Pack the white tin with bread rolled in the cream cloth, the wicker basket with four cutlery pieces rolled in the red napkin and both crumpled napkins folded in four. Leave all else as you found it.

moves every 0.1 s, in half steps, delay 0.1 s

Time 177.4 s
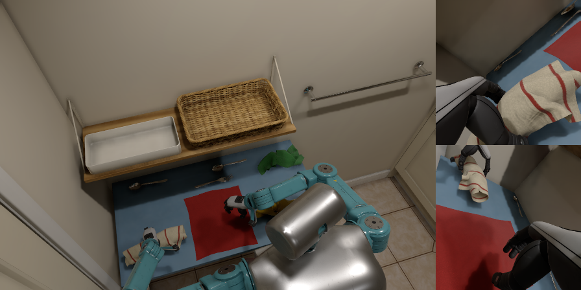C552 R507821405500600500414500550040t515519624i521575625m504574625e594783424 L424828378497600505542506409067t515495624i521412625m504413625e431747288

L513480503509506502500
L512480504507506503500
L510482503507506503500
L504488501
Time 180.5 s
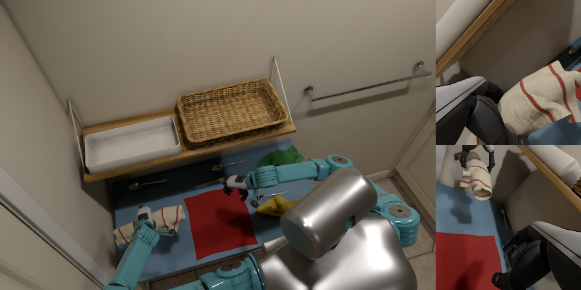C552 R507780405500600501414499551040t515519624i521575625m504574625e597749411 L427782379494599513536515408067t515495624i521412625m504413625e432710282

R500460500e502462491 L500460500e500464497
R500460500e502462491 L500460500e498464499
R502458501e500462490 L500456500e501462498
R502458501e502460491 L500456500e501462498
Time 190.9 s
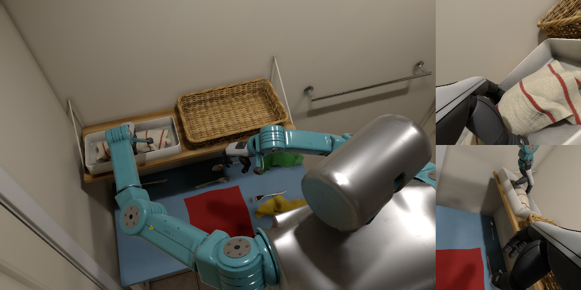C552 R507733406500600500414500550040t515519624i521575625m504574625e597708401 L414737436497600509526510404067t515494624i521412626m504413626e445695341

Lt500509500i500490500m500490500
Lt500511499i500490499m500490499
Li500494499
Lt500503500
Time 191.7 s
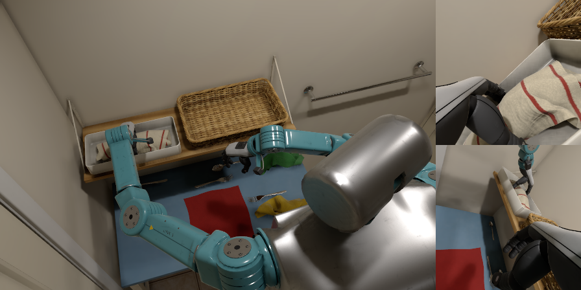C552 R507733405500600500414500550040t515519624i521575625m504574625e597708401 L414737436497600509526510404087t515505625i521402625m504403625e445695341

L499486502497500498500t500501500i500499500m500497500
L502478501496500499500
L502472501496500499500m501496500
L500468503496498499500m501496500
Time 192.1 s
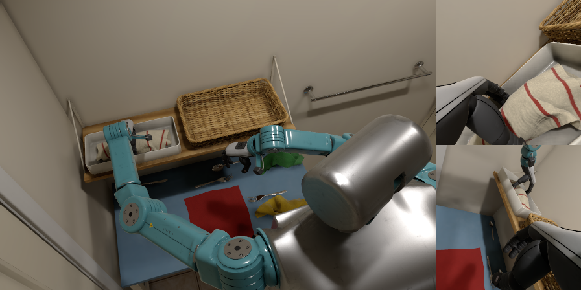C552 R507733405500600500414500550040t515519624i521575625m504574625e597708401 L414733436498600507526507404089t515506625i521401625m504401625e445692343

L499466502
L500468497497500500500m499500500
L501468496m499502500
L502466494
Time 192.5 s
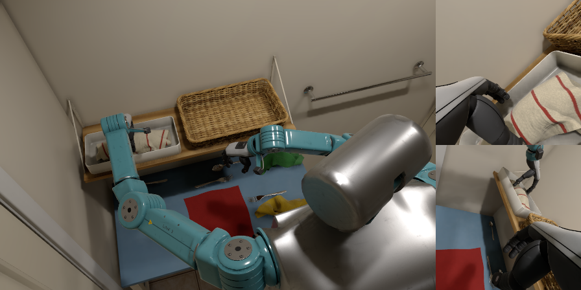C552 R507733405500600500414500550040t515519624i521575625m504574625e597708402 L414725436498600505527505404090t515506625i521401625m504400625e445689344

L505464491
L504464488
L506462487
L505460484
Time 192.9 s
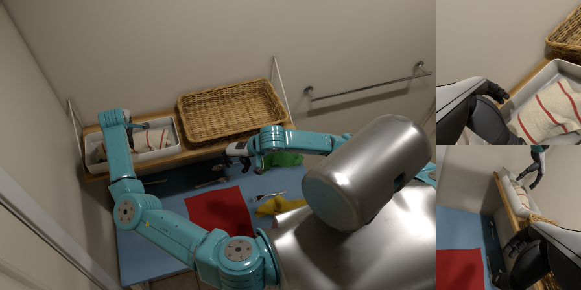C552 R507733405500600500414500550040t515519624i521575625m504574625e597708401 L415718434498600505527505404090t515506625i521401625m504400625e442687341

L507462485
L503476490
hold
hold
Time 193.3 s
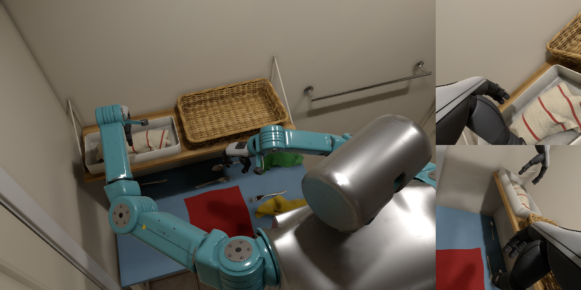C552 R507733405500600500414500550040t515519624i521575625m504574625e597708401 L416713432498600505527505404090t515506625i521401625m504400625e441686340

hold
hold
R512490504500506500500 L508498481t500498500i500502500m500502500
R525480510500512500500t500504500i500497500m500499500 L516496461t501497501i500503501m500501500
R534474512500514500500t500502500i500498500m500498500 L517496450t500499500i500502500m500502500
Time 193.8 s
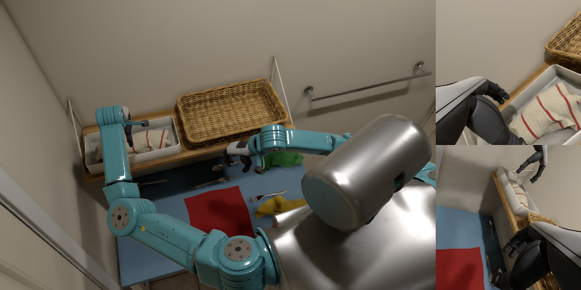C552 R510730407500600500417500555037t515521624i521573625m504574625e598708402 L418712427498600505527505404087t515504625i521403626m504401625e439687335

R535474510500516500500t500502500m500499500 L520496447t500497500i500504500m500505500
R538474513500518500500t500506499i500496499m500497499 L521496442
R542474515500518500500t500499500i500499500m500499500 L522498441500500497500i500504500m500505500e477496433
R546478516498520499500t500502500i500498500m500499500e529482518 L522500438t500498500i500504500m500505500
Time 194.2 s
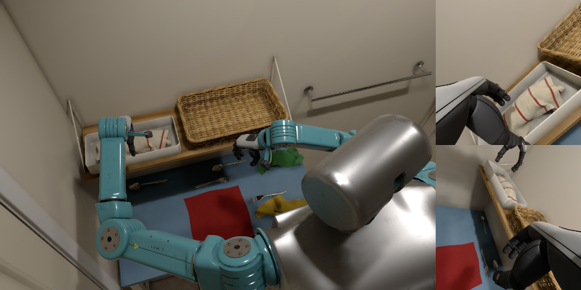C552 R517726409499600500423499564032t516524624i521570625m504571625e603707404 L421712416498600505527505404079t515501625i521407626m504406625e434688322

R549482516498522499500t500499501m500499501e534474522 L523500436t500495500i500504500m500505500
R552486518501524498500t500501500i500499500m500499500e533480516 L523502439t500491500i500504500m500505500
R551488520501524498500t500505499i500497499m500498499 L521502442498502499500t500491500i500504500m500505500
R549490522500524500500t499500500i500500501m500499500 L521508445498504499500t500492500i500504500m500505500
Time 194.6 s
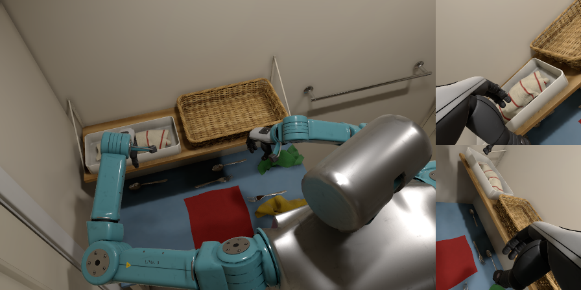C552 R528722413500600500435500576030t516525624i521569625m504570625e610703407 L426712403499600505526505404065t515493625i521412626m504413625e431685308

R547494522500522500500t500503500i500499500m500499500 L518510448497504498500t500497500i500504500m500505500
R542496521500522500500t500500501 L516512454496504499500i500504500m500505500
R538496520498520499500i500498500 L514514460496504499500t500496500i500504500m500505500
R535496520498518499500t500504499i500496500m500498500 L512516466496504499500t500493500i500504500m500505500
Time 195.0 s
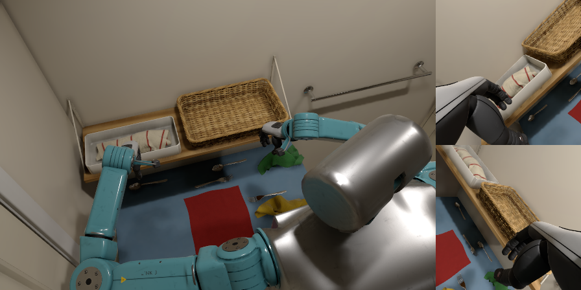C552 R537721417500600500448500585028t515526625i521568625m504569625e616704407 L430715393499600503524503403056t515489625i521417626m504419625e430681297

R532498518501516498500t500501500i500501500m500500501 L511516470497506498500t500492500i500505500m500505500
R529498515501514498500t500505499i500499499m500499500 L508514473497506498500t500497500i500505500m500505500
R524498514500512500500t500499500i500500501m500498500 L506512479496504499500t500497500i500505500
R515500510500508500500t500501500i500498500 L504508488t500498499i500502500m500501500
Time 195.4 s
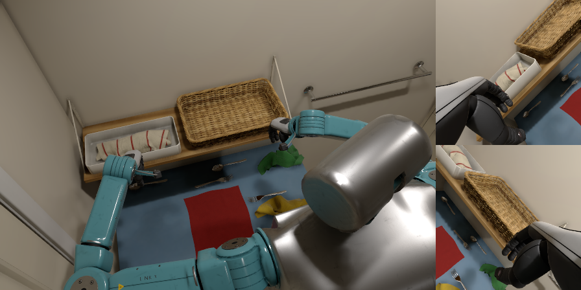C552 R543720421500600500457500590023t515529624i521567625m504568625e619704408 L432718387500600500520500402043t515483625i521423626m504425625e430676291

Rt500505499i500495499m500498499 Lt500493498i500504499m500502499
Rt500499501i500500499m500499500 Lt500499500i500502500m500501500
Ri500502500
Rt500496501 Lm500499500
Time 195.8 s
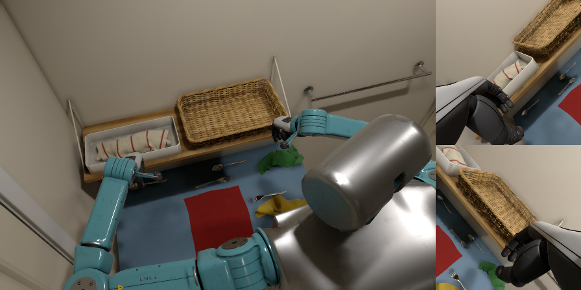C552 R544721421500600500459500591022t515529624i521565625m504566625e620704407 L432718387500600500520500402039t515480624i521426625m504426625e430676291

Rt500498500i500501501 L500502500t500501500
R500506500e500506500 L500506500e500506500
R500514500e498518499 L500514500e500514500
R500520500e495530496 L500520500e500522500
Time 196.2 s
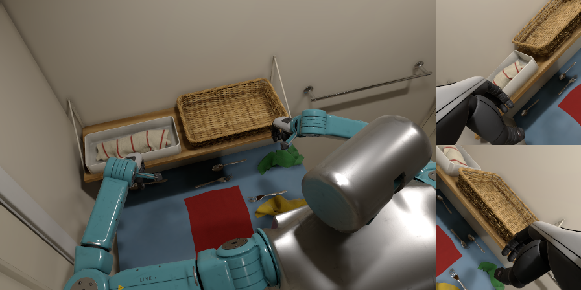C552 R544722421500600500459500591024t515527625i521567626m504566625e620706407 L432720387500600500520500402040t515481625i521426626m504425625e430677291

R500526500e495536496 L500526500e500528500
R500532500e495542496 L500532500e500534500
R500538500e495548496 L499538502e500538500
R500544500e495552496 L500546500e500540500
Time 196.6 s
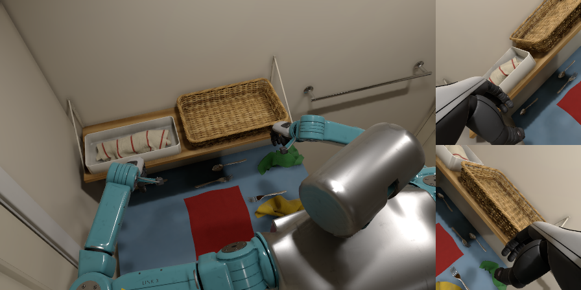C552 R544729421500600500459500591024t515527625i521566626m504566625e619714406 L432726387500600500520500402040t515481624i521426626m504425625e430684291

R500552500e498556496 L500550500e500542497
R500554500e498558496 L500554500e498544499
R500550500e497556498 L500550500e500544500
R500546500e496552499 L500546500e500544500
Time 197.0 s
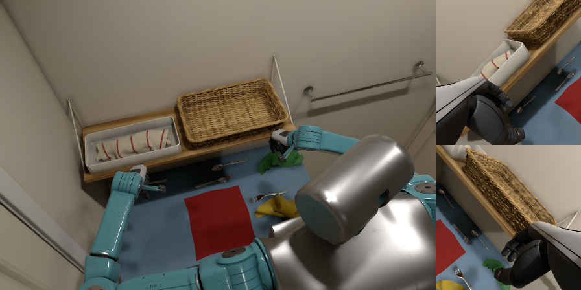C552 R544740421500600500458500591024t515527625i521566626m504566625e618726406 L432737387500600500520500402040t515481624i521426626m504425625e430693291

R500544500e496550499 L500542500e500542500
R500544500e496548499 L500542500e500540500
R500544500e496548499 L500544500e500538500
R500540500e496546502 L500540500e500536500
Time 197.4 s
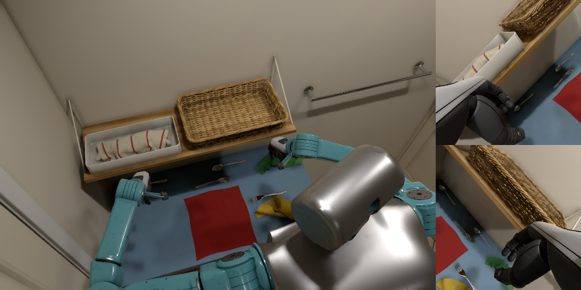C552 R544749421500600500459500591024t515527625i521566626m504566625e618737405 L432747387500600500520500402040t515481624i521426626m504425625e430702291

R499542502e496548502 L500542500e500536500
R499540502e495548503 L500542500e499536502
R500544500e494550501 L500544500e499538502
R500542500e496548502 L499542502e499536502
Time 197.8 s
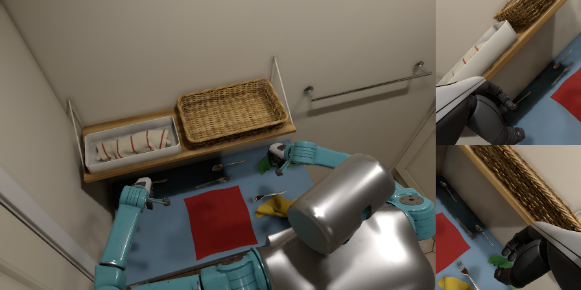C552 R544758421500600500458500591024t515527625i521566626m504566625e617747406 L432756387500600500520500402040t515481624i521426626m504425625e430710291

R500542500e496548502 L500542500e499534502
R500544500e496548502 L500544500e498534499
R500544500e496550502 L500544500e500534500
R500542500e495548503 L500542500e499534502
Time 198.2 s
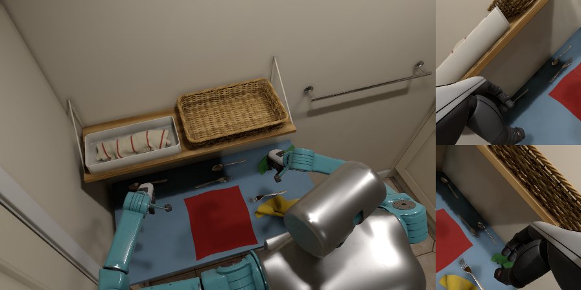C552 R544767421500600500459500591024t515527625i521566626m504566625e616758406 L432765387500600500520500402040t515481624i521426626m504425625e429717291

R500540500498500499500e493546505 L500540500e499532502
R500540500e495544506 L500542500e499530502
R500540500e498542509 L500540500e499528502
R500544500e501540511 L500544500e499528502
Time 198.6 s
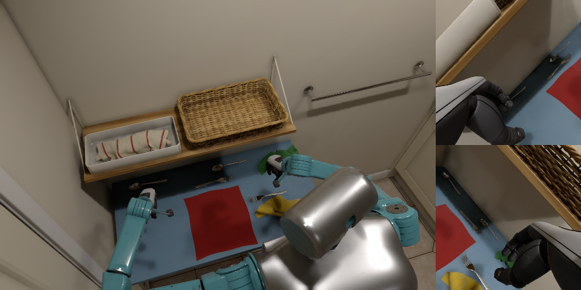C552 R544776421500600500458501591024t515527625i521566626m504566625e615767407 L432773387500600500520500402040t515481624i521426626m504425625e429724291

R500544500e503538512 L500544500e499528502
R500542500e503536512 L500542500e499528502
R500540500e503532515 L500540500e499524502
R500542500e505532517 L500542500e500524503
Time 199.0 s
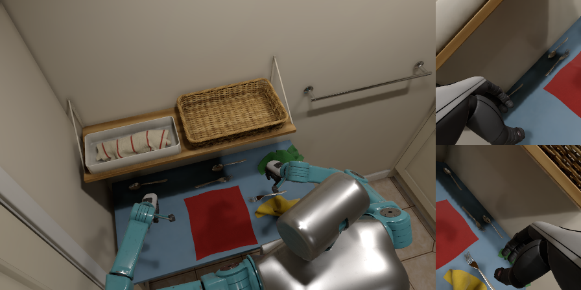C552 R544785421500600500459501591024t515527625i521566626m504566625e615774410 L432782387500600500520500402040t515481624i521426626m504425625e429729291

R500542500e505532517 L500542500e500524503
R499538502e502530517 L499538502e500520503
R500540500e503530518 L500540500e500520503
R500542500e503532518 L500542500e500520503
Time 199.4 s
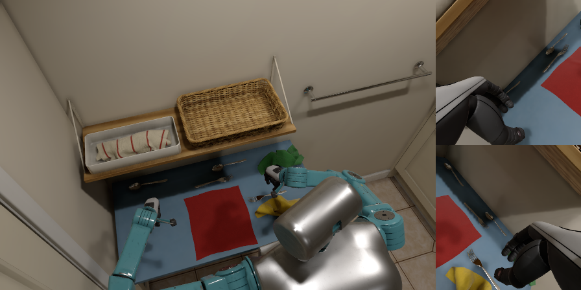C552 R544793421501600500459501591024t515527625i521566626m504566625e616781414 L432791387500600500520500402040t515481624i521426626m504425625e429734292

R500542500e503532518 L500542500e502520504
R500540500e502530520 L500540500e502518504
R500542500e502530520 L500542500e502520504
R500542500e502530520 L500542500e501520506
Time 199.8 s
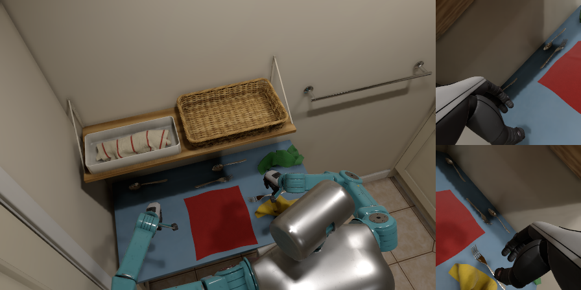C552 R544802421501600500459501591024t515527625i521566626m504566625e616787418 L432800387500600500520500402040t515481624i521426626m504425625e429738292

R500540500e502528520 L500540500e503518505
R500538500e501526521 L500538500e503516505
R500540500e501526521 L500538500e503518505
R500540500e501526521 L500540500e503518505
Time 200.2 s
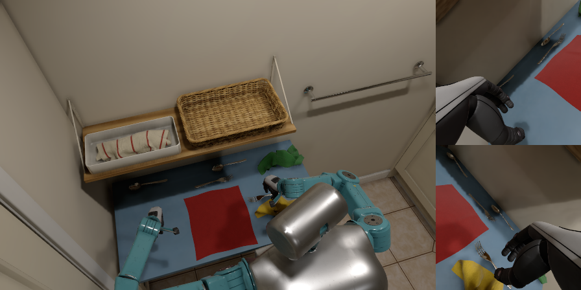C552 R544811421500600500459500591024t515527625i521566626m504566625e616793422 L432808387500600500520500402040t515481624i521426626m504425625e430742293

R500538500e498526522 L500538500e503518505
R500532500e495524522 L500534500e506516505
R500526500e491524524 L501526498e507514503
R500518500e493518518 L501518498e507508501
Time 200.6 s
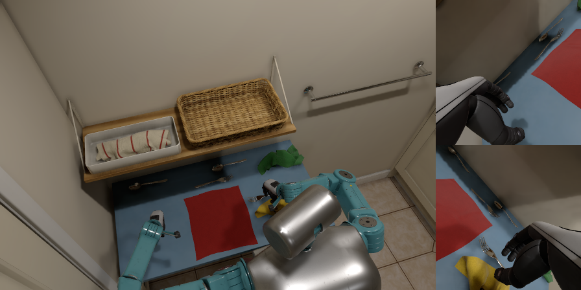C552 R544818421501600500459501591024t515527625i521566626m504566625e615798427 L432815387500600500520500402040t515481624i521426626m504425625e431745294

R500512500e497508510 L500512500e504506501
R500506497502500501500e502500504 L500506500
hold
R500502500
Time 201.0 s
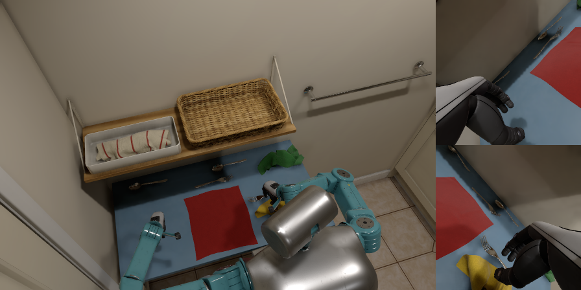C552 R544819421500600500459500591024t515527625i521566626m504566625e615799428 L432817387500600500520500402040t515481624i521426626m504425625e431745294

hold
hold
hold
B506500497
B516500492
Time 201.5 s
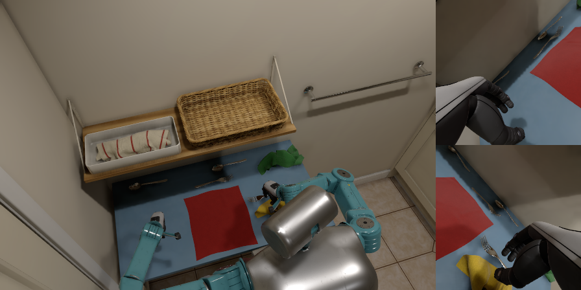C552 R544819422500600500459500591024t515527625i521566626m504566625e615799429 L432817388500600500520500402040t515481624i521426626m504425625e431746296

B524500488
B523500489
hold
hold
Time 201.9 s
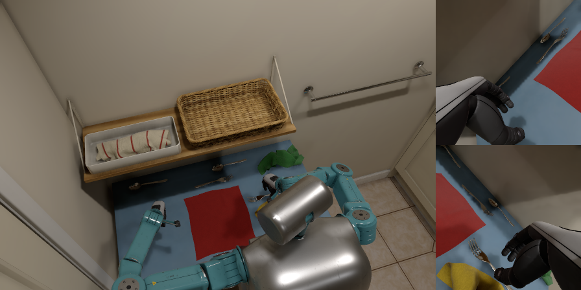C552 R544820431500600500461500592024t515527625i521566626m504566625e616799435 L431817401500600499517499401040t515481624i521426626m504425625e428746308

L500498493
hold
hold
hold
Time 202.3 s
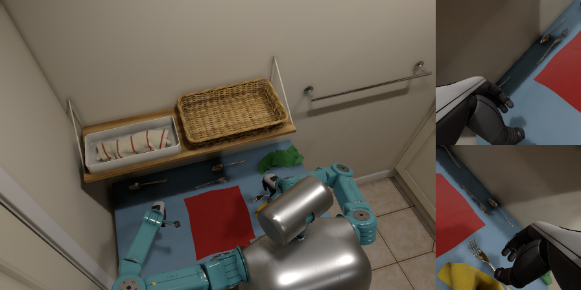C552 R544819430500600500461500592024t515527625i521566626m504566625e616799435 L431817399500600500517500401040t515481624i521426626m504425625e428746307

hold
Re505484506
Re511456516
Re514436521
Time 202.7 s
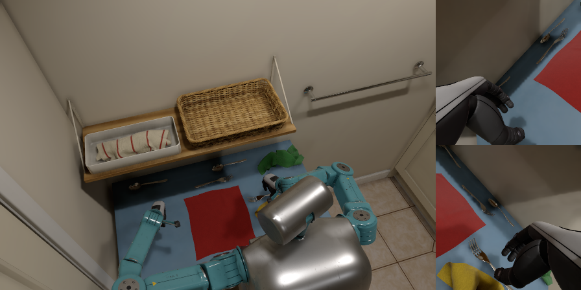C552 R544819430500600500461500592024t515527625i521566626m504566625e617795436 L431817399500600500517500401040t515481624i521426626m504425625e428745307

Re514430521
Re511428518
Re508426513
Re506426509
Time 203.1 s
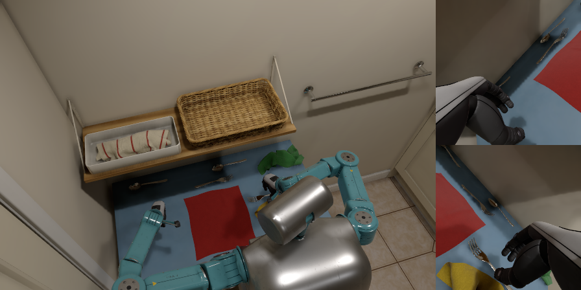C552 R544819430500600500461500592024t515527625i521566626m504566625e619780440 L431817399500600500517500401040t515481624i521426626m504425625e428746307

Re504430505
hold
Re500482500
hold
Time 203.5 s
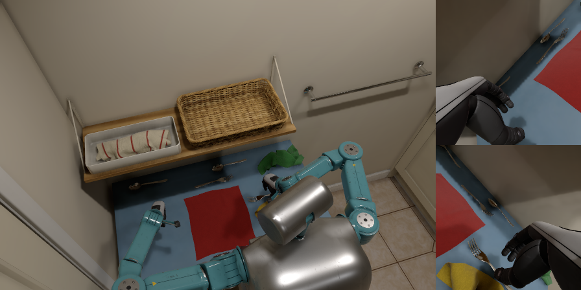C552 R545819430500600500461500592024t515527625i521566626m504566625e619771441 L431817399500600500517500401040t515481624i521426626m504425625e428745307

hold
R502504504 L511506516t500499500i500501500
R502508507500502500500 L523510530500498500500t500498500i500502500m500502500
R503512510500504500500 L527514538t500496499i500503499m500501500
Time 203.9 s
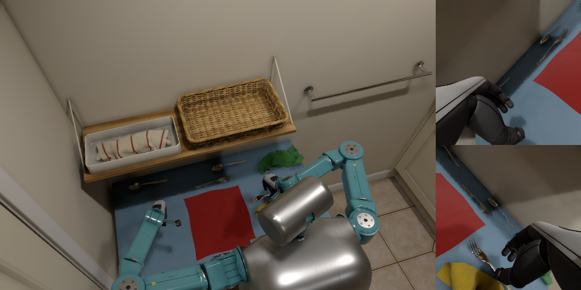C552 R545820431500600500462500592024t515527625i521566626m504566625e620771441 L433818402500600500518500402039t515480624i521427626m504426625e426750309

R502512511500504500500 L527514540500498500500t501492499i500505499m500502500
R504512511 L529514542500496500500t500501500i501500500m500500501
R504512511500502500500t500501500i500499500 L530514543t500498500i500502500m500501500
R504514511500504500500 L534514545502496501500t500500501i500500501m500502500
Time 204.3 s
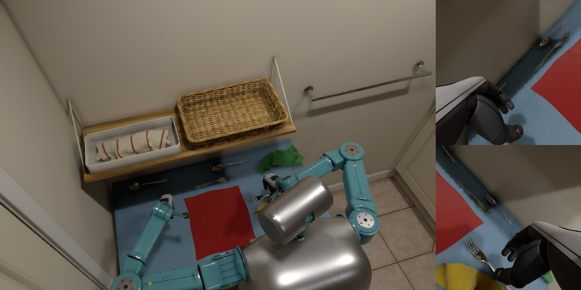C552 R546823433500600500464500593024t515528625i521566626m504566625e621772440 L440821412500600500520500402032t515476624i521430625m504427625e422773317

R503514512500504500500 L536516549502496501500t500499500m500501500
R503516512500504500500 L540518553t500494499i500503499m500503499
R504516511500504500500 L544518555500498500500t500498500i500503500m500504500
R503516510500504500500 L545518556500498500500t500498500i500503500m500501500
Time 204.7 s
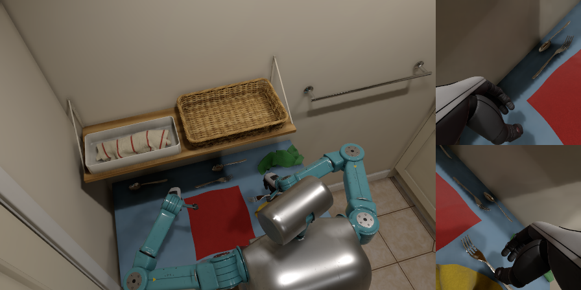C552 R546826435500600500467500594023t515528625i521566626m504566625e622774440 L448824421500600500522500402026t515473624i521432625m504430625e425795332

R503516510 L547520558500496500500t500501500i500500501m500501500
R503516510500502500500 L547520558t500499500i500501500
R503516510500504500500 L547520558t500495499i500504499m500502500
R501516508 L546520555502498501500t500501500i500501499m500499500
